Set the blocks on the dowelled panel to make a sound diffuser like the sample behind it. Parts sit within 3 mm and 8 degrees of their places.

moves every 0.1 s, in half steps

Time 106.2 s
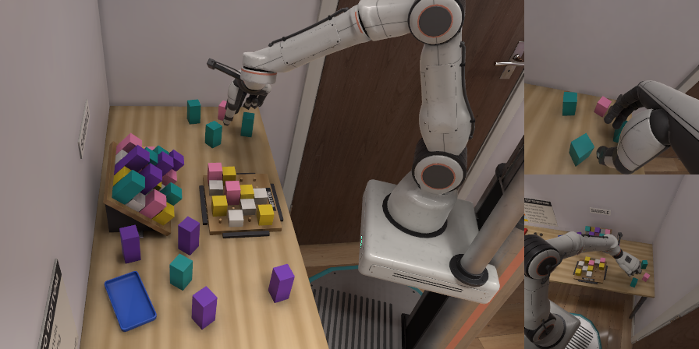C541 R499700539474596507520498598046t521532677i533600678m509600678r486557594l470556585e596583468

R492506605503516505500
R491508601503516505500
R492512597505514505500
R494516580505512505500
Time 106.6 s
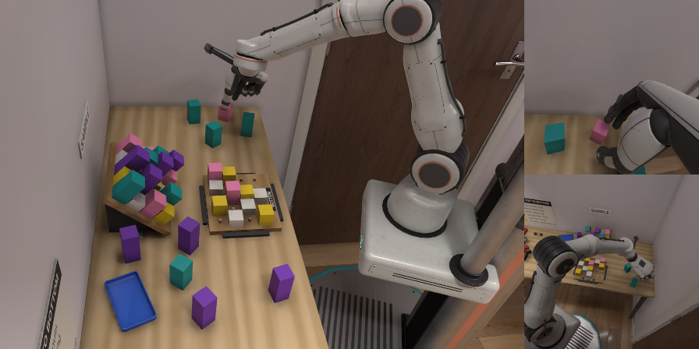C541 R498702561473596511530498595046t521533677i533600678m509600678r486557594l470556585e588589477

R497520552503508503500
R499516527502506501500
R500508508
R500502500
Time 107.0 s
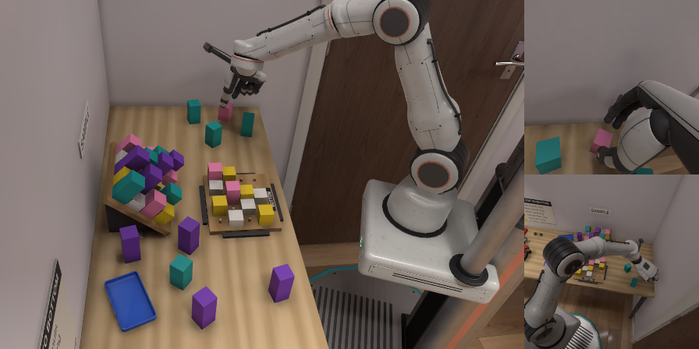C541 R497705566472595512534498594046t521533677i533600678m509600678r486557594l470556585e584592481

hold
hold
hold
R501498498
R503496495
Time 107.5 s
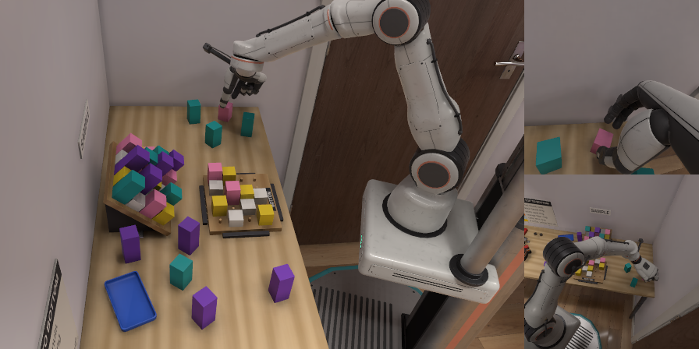C541 R497705566472595513534497594046t521533677i533600678m509600678r486557594l470556585e584592481

hold
hold
hold
R500512506
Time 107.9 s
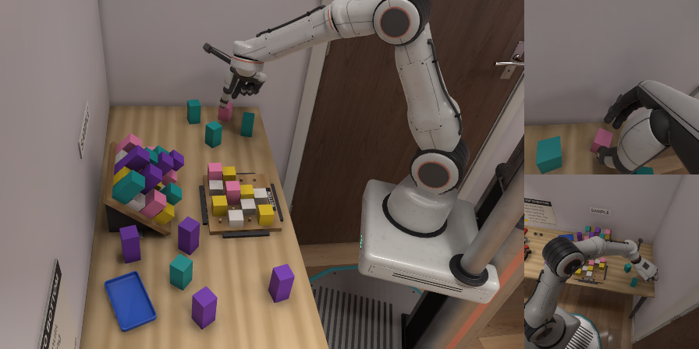C541 R497705566472595513534497594046t521533677i533600678m509600678r486557594l470556585e584592481

R499524513
R501532510
R502528501t500504500i500496500m500498500
R502518499t500506500i500494500m500495500
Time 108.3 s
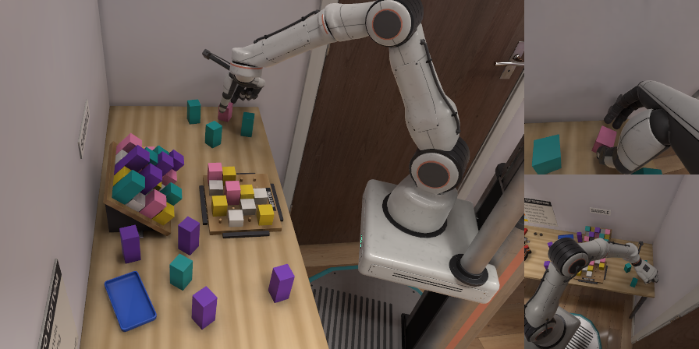C541 R497711568472595513534497594045t521533677i533599678m509600678r486557594l470556585e581594483

R502508499t500506500i500494500
Rt500505500i500494500m500495500
Rt500505500i500494500m500495501
Rt500500499i500499499m500495500
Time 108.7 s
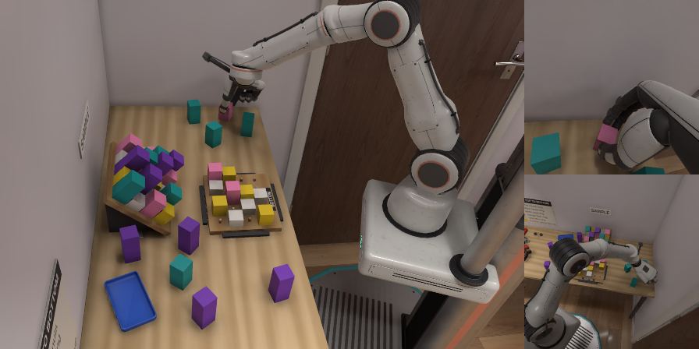C541 R497712568472595513534497594033t521539677i534592679m509594678r486557594l470556585e581595484

Rt501508498i500495499m500498499r500500499l500500499
Rt502521494i499490497m500493496r500500496l500500497
Rt503533490i498484495m499488494l501500496
Rt504534489i497483494m499486494r500500496l501501496
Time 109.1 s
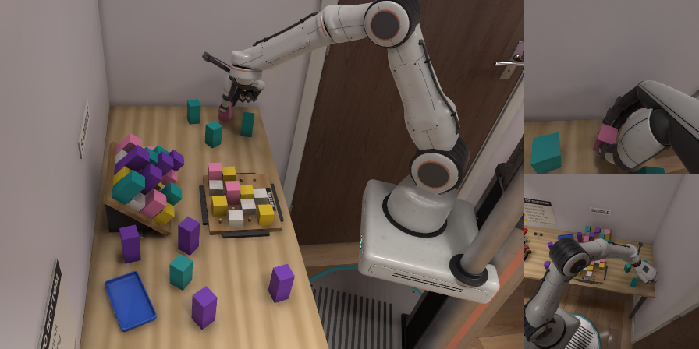C541 R497712568472595513534497594030t521540676i534591678m509593677r486557591l470556582e581595484

R502496499i497483495r500500496l501501496
R502490499r500500496l501501497
R502470499r500501496l500501497
R503448495r500501496l500501497
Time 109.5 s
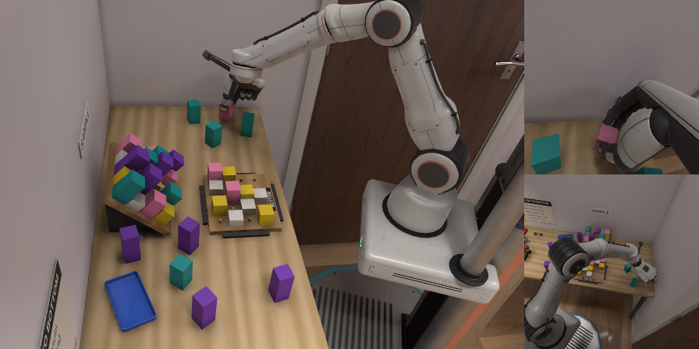C541 R497710568472595513534497594030t521541676i533591678m509592677r486557586l470557577e582594483

R504428484500498500500
R507422469500496500500i498482494r499501496l500501497
R512434443500492500500
R518454419500490500500
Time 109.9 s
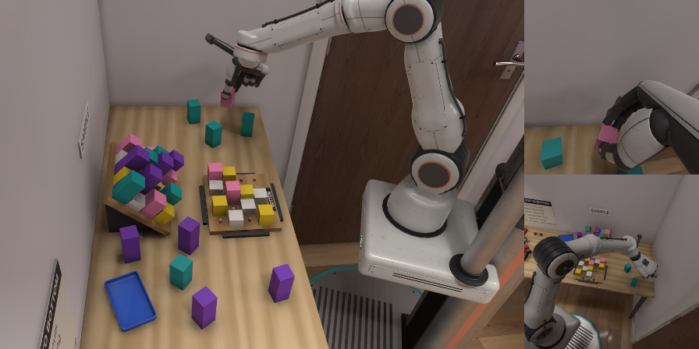C541 R498695561471595512531497595030t521541676i534591678m509592677r486559582l469559574e590587477

R523474403500488500500r500502498l500501498
R521488397498488501500
R522496393498486501500
R522498395498486501500
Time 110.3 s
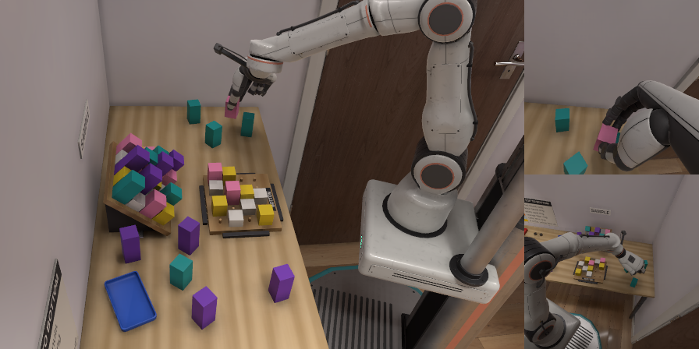C541 R502691539469595510522496598030t521541676i534591678m509592677r486560580l469560572e602581466

R524500395496486501500
R524500395496486499500
R522500395498486499500
R522500395498486499500
